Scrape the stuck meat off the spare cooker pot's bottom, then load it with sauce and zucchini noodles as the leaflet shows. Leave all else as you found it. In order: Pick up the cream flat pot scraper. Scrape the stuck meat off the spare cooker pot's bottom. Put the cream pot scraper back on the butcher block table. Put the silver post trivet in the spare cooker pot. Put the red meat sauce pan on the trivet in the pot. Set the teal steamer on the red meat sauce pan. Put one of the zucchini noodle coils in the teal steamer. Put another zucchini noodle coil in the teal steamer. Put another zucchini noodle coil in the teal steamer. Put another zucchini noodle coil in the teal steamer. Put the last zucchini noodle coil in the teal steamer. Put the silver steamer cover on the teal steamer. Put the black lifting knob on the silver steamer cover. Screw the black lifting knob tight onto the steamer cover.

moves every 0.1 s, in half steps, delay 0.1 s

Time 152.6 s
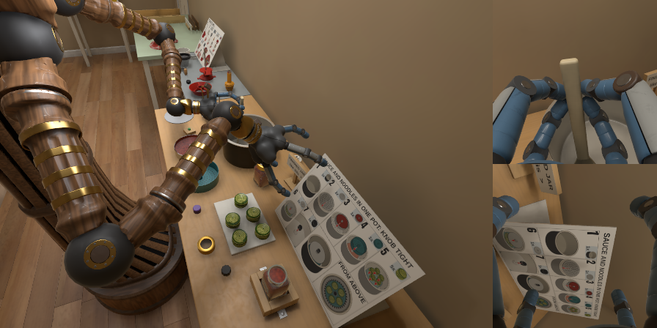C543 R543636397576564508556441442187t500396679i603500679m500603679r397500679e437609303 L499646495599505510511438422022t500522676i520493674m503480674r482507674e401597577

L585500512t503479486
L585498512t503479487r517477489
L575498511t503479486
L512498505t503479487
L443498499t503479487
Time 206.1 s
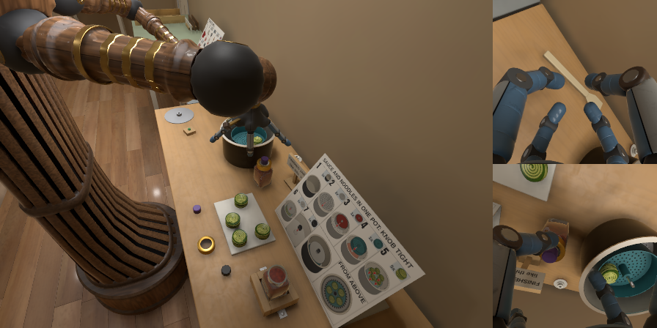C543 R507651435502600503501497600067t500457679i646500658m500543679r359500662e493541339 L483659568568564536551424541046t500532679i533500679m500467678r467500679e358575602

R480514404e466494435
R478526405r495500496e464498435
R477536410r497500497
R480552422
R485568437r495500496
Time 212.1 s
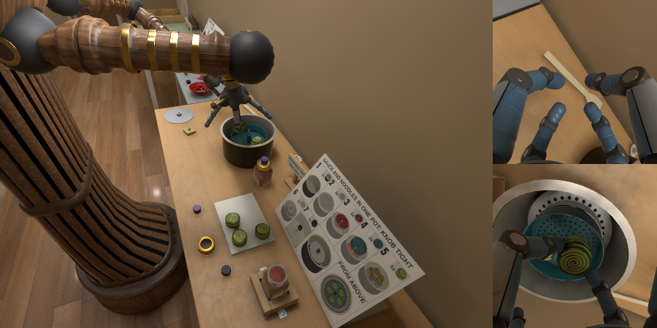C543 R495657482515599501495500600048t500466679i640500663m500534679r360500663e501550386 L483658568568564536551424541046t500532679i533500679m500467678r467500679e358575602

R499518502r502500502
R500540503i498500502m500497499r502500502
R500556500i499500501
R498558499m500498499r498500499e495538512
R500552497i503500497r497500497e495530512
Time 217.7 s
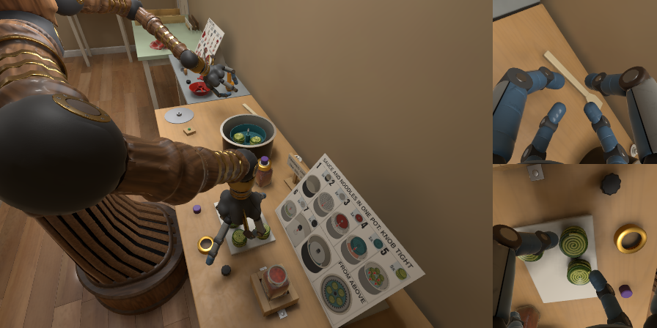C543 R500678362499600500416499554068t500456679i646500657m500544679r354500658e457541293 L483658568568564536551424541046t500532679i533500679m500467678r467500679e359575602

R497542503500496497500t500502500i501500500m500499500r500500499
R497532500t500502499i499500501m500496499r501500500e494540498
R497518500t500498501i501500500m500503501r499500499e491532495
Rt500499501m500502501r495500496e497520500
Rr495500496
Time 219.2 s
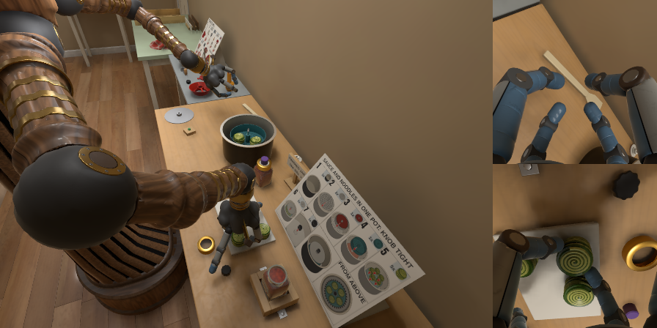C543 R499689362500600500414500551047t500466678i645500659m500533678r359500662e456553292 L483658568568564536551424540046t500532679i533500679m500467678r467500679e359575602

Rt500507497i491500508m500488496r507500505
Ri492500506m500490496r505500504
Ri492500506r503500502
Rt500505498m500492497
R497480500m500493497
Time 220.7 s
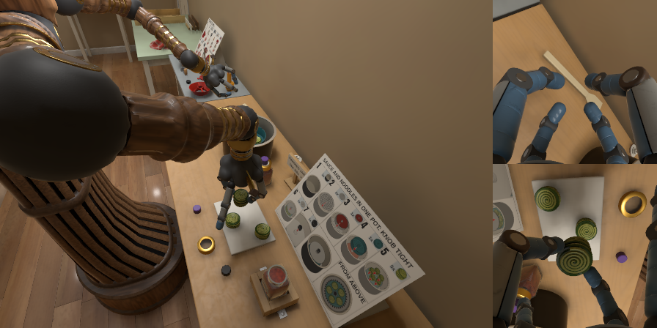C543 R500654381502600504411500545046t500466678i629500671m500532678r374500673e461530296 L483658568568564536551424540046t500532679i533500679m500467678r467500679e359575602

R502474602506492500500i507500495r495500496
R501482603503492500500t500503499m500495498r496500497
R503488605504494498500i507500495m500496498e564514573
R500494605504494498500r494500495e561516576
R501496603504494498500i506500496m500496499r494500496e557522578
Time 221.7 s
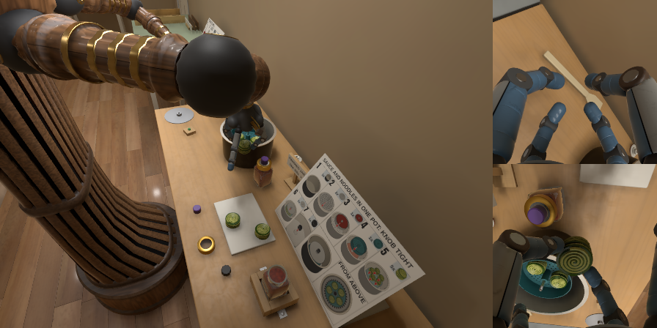C543 R502648438503599511406499533047t500466678i636500666m500533679r365500667e491538335 L483658568567564536551424540046t500532679i533500679m500467678r467500679e359575602

R502510602505494497500r496500497e533528591
R501518601505494497500t500502499i502500498m501498499r495500496e527536589
R502522596505494497500t500501499i503500498r494500495e523534588 Le506496500
R498534570504494498500m500499499r495500496
R500532537i506500495m499498499r495500495
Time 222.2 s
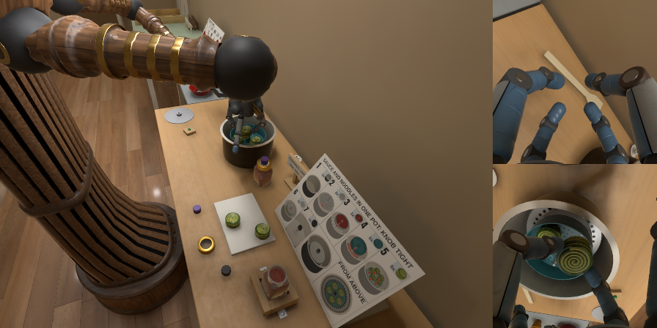C543 R503653467503599514404499527048t500466679i636500666m501533679r363500666e499545359 L483659568567565536551424541046t500532679i533500679m500467678r467500679e358575602

R501524511t500502499m499497499
R498510499503500497500t500504499i503500498m500495498r498500498
Ri500500499m500494498r499500499
Ri498500501r499500500
Ri496500503
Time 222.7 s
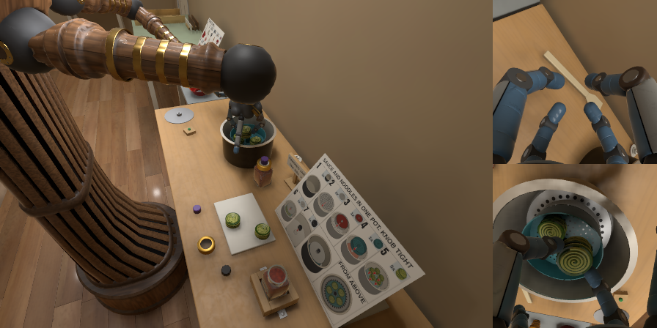C543 R503658472504599515403500526047t500466679i638500664m500533678r364500666e500550364 L483658568568564536551424541046t500532679i533500679m500467678r467500679e358575602

Rt500502499i493500505m500497499
Ri495500503m500498499r501500500
R501498496t500501499i499500500
Ri504500497
Rt500502499i505500497r498500499
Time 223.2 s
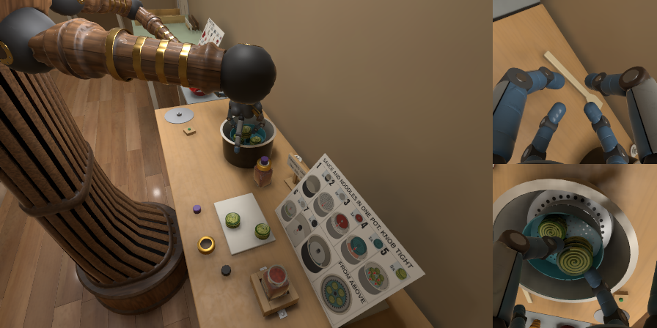C543 R503658472504599515403500526047t500466679i632500668m500533679r365500666e500550364 L483659568568564536551424541046t500532679i533500679m500467678r467500679e358575602

Rt500504499i502500499m500496499r499500500
Rt500505498i497500502m500494498r503500502
R497506497i494500504
R496528499t500503499i493500504m500495498r504500502
R496550502r505500503
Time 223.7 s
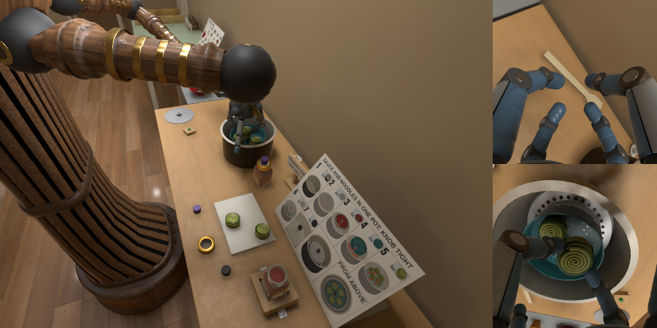C543 R503658472504599515403500526046t500467678i633500667m500533679r367500667e500550364 L483658568568564536551424541046t500532679i533500679m500467678r467500679e358575602

R497558500t500502499i498500501r503500502e499540517
R498556499t500502499i502500499m500496498r501500501e498534514
R497550497m500497499r498500499e498532512
R498538496t500502499m500498499r499500499
Rt500501500i499500501m500499500r501500500
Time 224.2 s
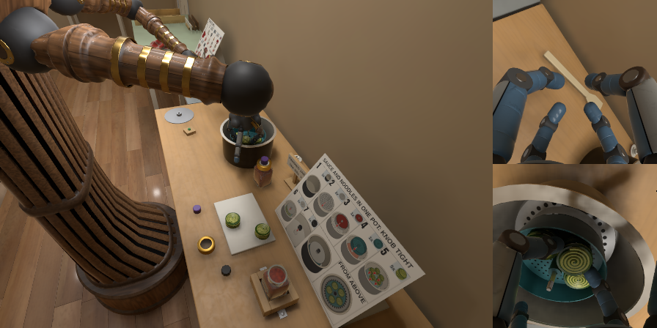C543 R503673472504599515403500526047t500466679i631500669m500532678r369500669e499559367 L483659568568564536551424541046t500532679i533500679m500467678r467500679e359575602

Rt500499500i498500501m501501500
R497500497t500499500m502502500
Rt500498499m502503500
Rm502504501
Rt500499500m502505501
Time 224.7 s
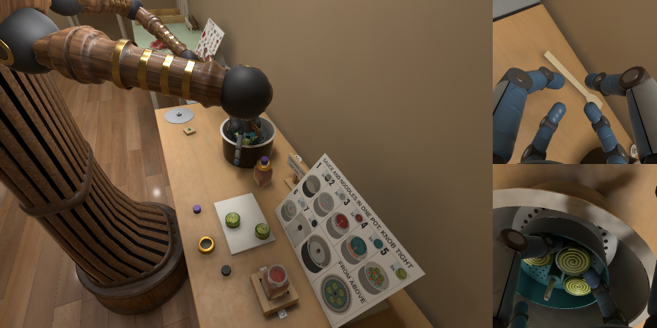C543 R503675472504599515403500526049t500463679i629500670m499532678r370500669e499561367 L483658568568564536551424541046t500532679i533500679m500467678r467500679e358575602

Rm502506501
Rm503507501
Rm503507502
Rm503508502
Rm503508502
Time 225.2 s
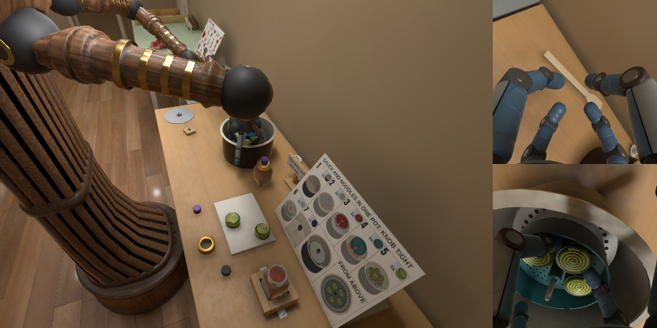C543 R503675472504599515403500526051t500462679i629500670m499533677r370500669e499561367 L483658568568564536551424541046t500532679i533500679m500467678r467500679e358575602

Rm504508502
R497496497m504508502
R495478496
R495456496m503507502
R497434492t500501500i503500498m500502501r497500498
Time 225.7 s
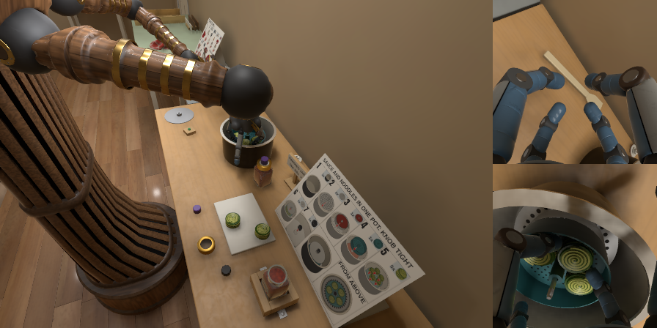C543 R503673472504599515403500526057t500462679i629500670m502539679r370500669e499560367 L483659568568564536551424541046t500532679i533500679m500467678r467500679e358575602

R498424480t500497500i510500494m498500500r491500495e501450480
R495428454t500494500i511500492m498502499r488500492e495448456
R491444427i511500492r490500492e487456431
R489462409i507500494r494500495e481464418
R488474400500500500500i505500496e473474411
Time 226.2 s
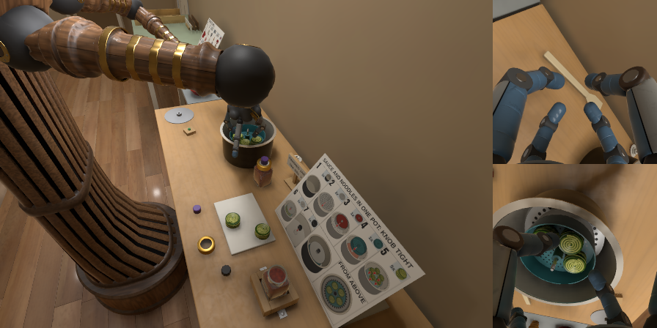C543 R502655461505599515403501526066t500457679i643500661m501543679r360500663e497545350 L483659568568564536551424541046t500532679i533500679m500467678r467500679e358575602

R488482397502502488500e466476405
R486490396504502477500i504500496r497500497e460478402
R483494396503502471500i503500497r498500498
R485496398503502469500
R482504398500502469500i504500497r496500497
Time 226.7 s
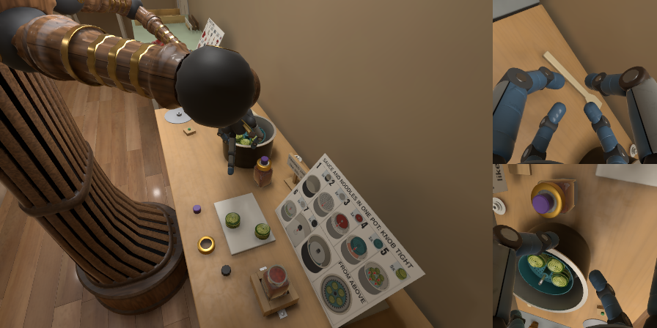C543 R499651433522596518405517527067t500457679i643500660m501544679r357500660e484541322 L483658568568564536551424541046t500532679i533500679m500467678r467500679e359574602

R485502400498504469500
R485504400494504476500i502500498r498500498
R487508402490504487500
R488514403486504504500
R490520407485502521500
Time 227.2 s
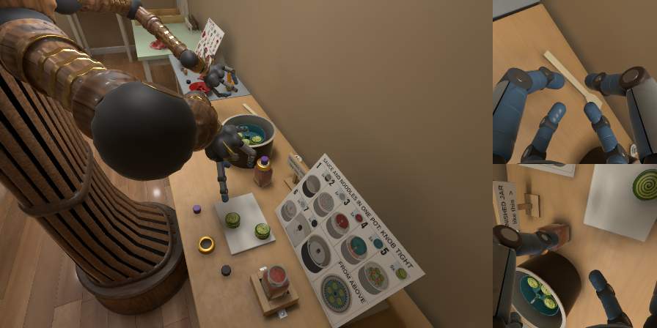C543 R496652408542590515411537528067t500457679i646500657m501544679r354500657e471542305 L483658568568564536551424540046t500532679i533500679m500467678r467500679e359574602

R493526410484502531500
R493534415487502534500
R497550426490500536500
R498562441493500536500e508512506
R500562463495500530500e510546503
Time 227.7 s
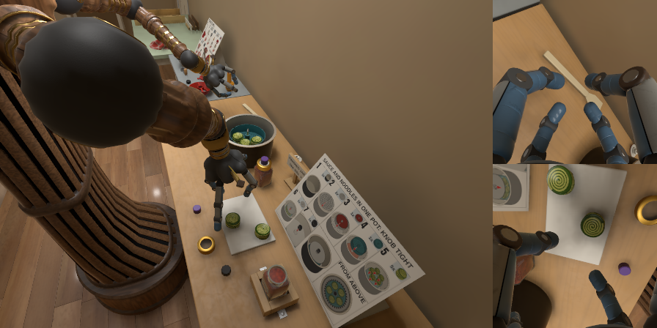C543 R494664382514599502404513526067t500457679i646500657m501544679r354500657e467528303 L483658568568564536551424541046t500532679i533500679m500467678r467500679e359575602

R498554480496500523500e512554502
R498530493497500513500e510538503
Re504516501
hold
hold
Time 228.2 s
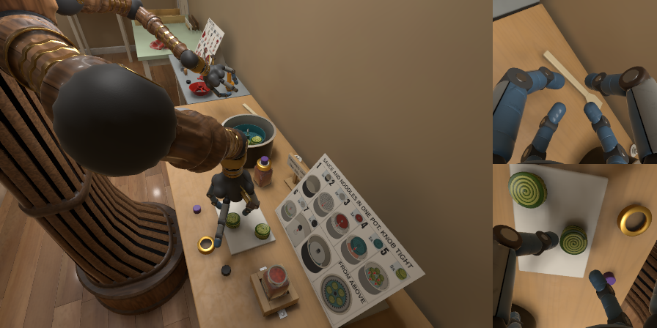C543 R493673378500600500403500526068t500457679i646500657m501544679r354500657e468536302 L483658568567564536551424540046t500532679i533500679m500467678r467500679e359575602

hold
hold
R499500502
hold
hold
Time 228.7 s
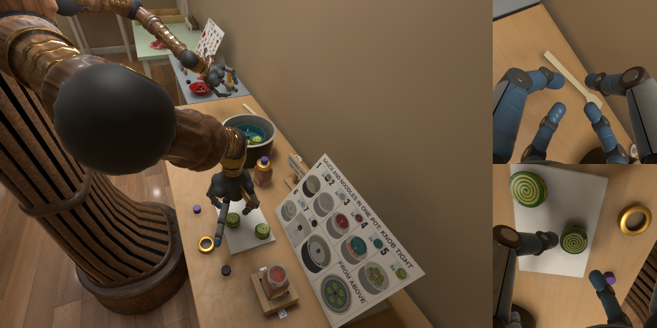C543 R493673379500600500403500526068t500457679i646500657m501544679r354500657e468536303 L483658568568564536551424540046t500532679i533500679m500467678r467500679e359575602

hold
R497526500500494500500e504530501
R497552503500488500500t500502500m499498500e498572493
R497558503500490500500t500503499i499500501m499496499r501500501e497574495
R499550502501494498500t500502500i499500500m500498500
R500538500t500503499i499500501m500496499
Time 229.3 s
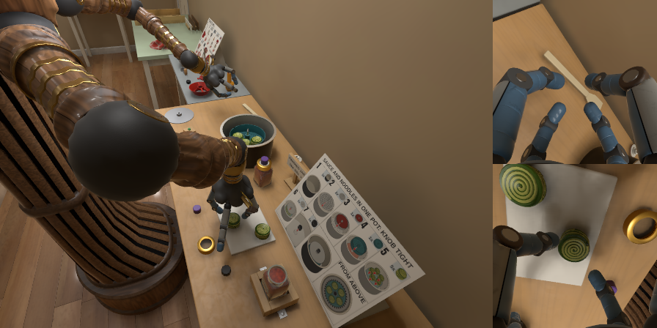C543 R493682379499600500402499520064t500458679i646500658m500542679r354500657e468547302 L483658568568564536551424541046t500532679i533500679m500467678r467500679e359575602

R496528502t500506498i494500505m500491497r505500504
R497514500t500499500i501500499m500501500r500500499
Rt500497501
Rm500505502
Rt500501501m500499501r498500499
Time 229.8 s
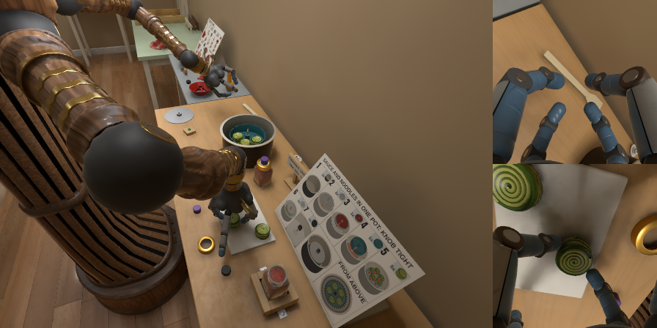C543 R493689379500600500402500519060t500460678i644500659m500539678r356500659e468552302 L483658568568564536551424541046t500532679i533500679m500467678r467500679e359575602

Rt500504501m500496501e495510496
Rt500505500e491516492
Rt500505500m500495500
Rt500503499i500500501m500495499r501500501
Rt500508497i496500504m500488495r504500503
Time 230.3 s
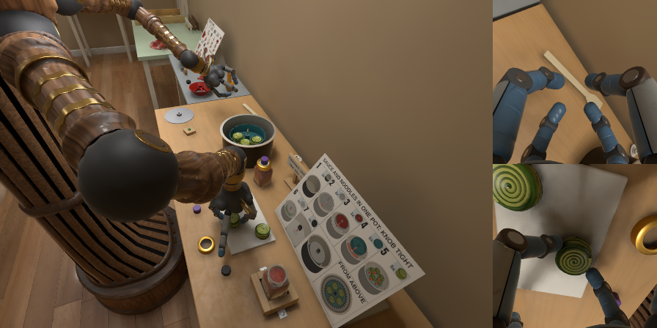C543 R493689379500600500402500519053t500464679i646500657m500537679r354500657e466554301 L483658568568564536551424540046t500532679i533500679m500467678r467500679e359575602

Rt500501499i500500501m500498499r501500500
Rt500504499i498500502m500496499r502500501
Rt500507498i496500504m500492497r506500505
Rt500509497i491500507m500488495
Rt500507497i491500507r508500506
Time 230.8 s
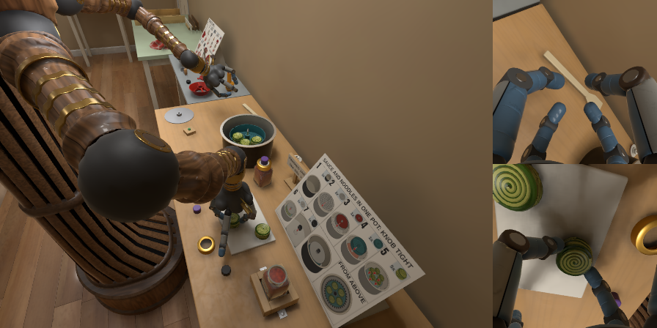C543 R493689379500600500402500519046t500467678i642500661m500533678r359500662e466554301 L483658568568564536551424540046t500532679i533500679m500467678r467500679e359575602

Ri492500506m500490496r508500506
Rt500505498i492500505m500492497r508500505
R498486499t500504499i492500505m500494498r508500505
R498466499i492500505r508500505
R499440504498498499500t500503498i493500504r508500505
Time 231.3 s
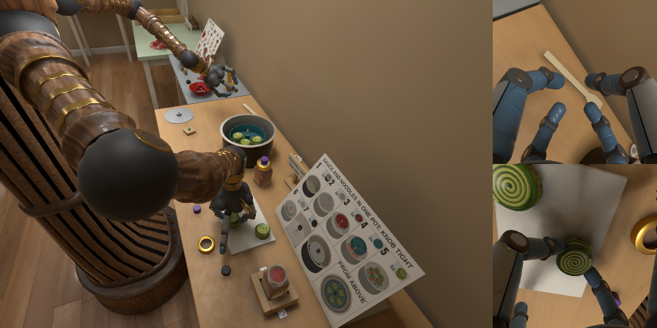C543 R493687379500600500402500519045t500467678i628500671m500533678r371500670e466552301 L483658568568564536551424540046t500532679i533500679m500467678r467500679e359575602

R499416510497494500500t500503499i496500502m500495499
R499406520497490500500t500502499i499500500m500496499r501500500
R500406537497488500500i503500498r497500498
R501416554497488500500i505500497m500497499r495500497
R504428569497488500500t500502499i506500496m500498499r493500496
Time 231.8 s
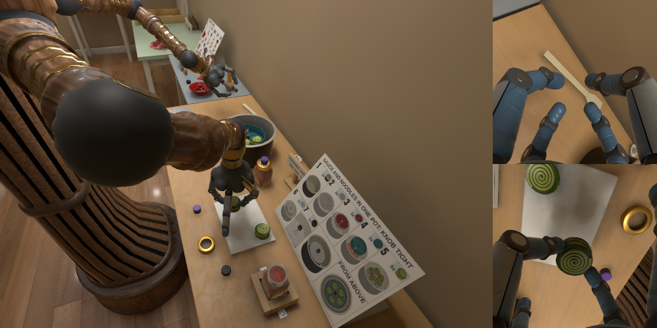C543 R494664385501600498401501511047t500467679i625500672m500533679r376500673e470534304 L483658568568564536551424540046t500532679i533500679m500467678r467500679e359575602

R505440580496488499500t500501499i507500496m500499499r493500496
R504452590496488499500i507500496r493500495
R503462595497488500500i506500496m500497499r494500496e559490582
R505470596497488500500t500504499i501500499m500494498r498500499e558492589
R503478598497488500500t500506498i495500503m500491497r505500504e555500592
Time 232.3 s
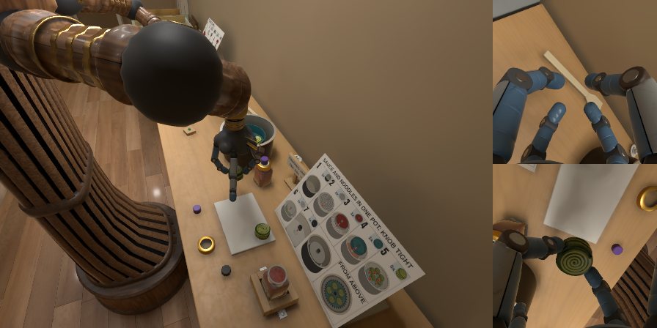C543 R495651409502600495400502500048t500466678i635500667m500534678r366500666e484529324 L483658568567564536551424541046t500532679i533500679m500467678r467500679e359575602

R505484599497488500500i492500505r508500505e551508594
R505490599497488500500i492500505m500493497r508500505e547512598
R506494600498488499500t500504499i492500505m500494498r507500504e542516602
R505496599498488499500i494500503m500495499r506500503e536518602
R505498599498488499500t500503499i498500501m500496499r502500501e531520603
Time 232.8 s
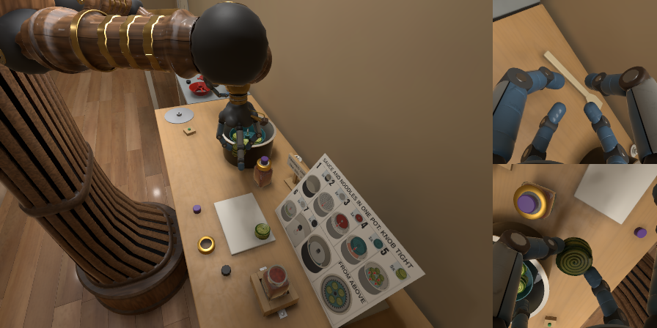C543 R497648433503600492401502490046t500467678i626500672m500532678r374500672e494531345 L483658568567564536551424541046t500532679i533500679m500467678r467500679e359575602

R505500599498488499500t500502499i503500498m500497499r497500498e525520603
R505500599497488500500i507500496m500498499r493500496e520520606
R505502599496488499500t500501499i509500495r491500495e514522610
R505504599497488497500i509500494m500499499r491500494e510526603
R505506599498488499500t500501500i508500495r492500495e504524600
